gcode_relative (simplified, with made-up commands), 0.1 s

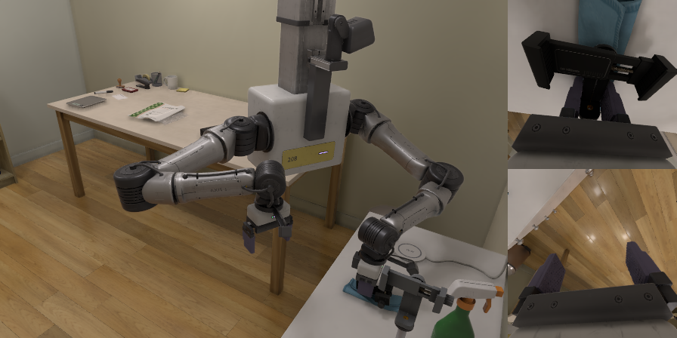R 369 -303 238, 0 0 -100, 7 -100 0, 94. L 488 -51 80, 0 0 -100, 57 -82 0, 30. Base. Camera 1048 -685 840, -79 40 -46, 44 90 2

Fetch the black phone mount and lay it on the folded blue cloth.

T2 G91 G1 X0.1 Y0.0 Z-2.6 A0.0 B0.0 C0.0 S21.0
